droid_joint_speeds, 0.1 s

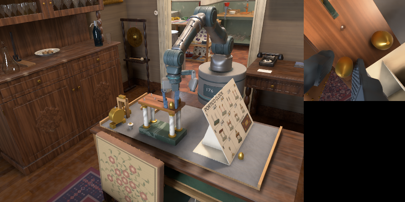R joints -1 49 67 0 63 -34, 722 15 236, 0 0 -100, -58 81 0, 35. Torso joints 299. Base. Camera 1615 543 796, -71 -54 -45, -58 82 -6

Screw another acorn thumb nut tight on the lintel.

[0.04, -0.04, 0.09, 0.00, -0.05, -2.16, 0.62, 0.000, 0.000, 0.000, 0.00]
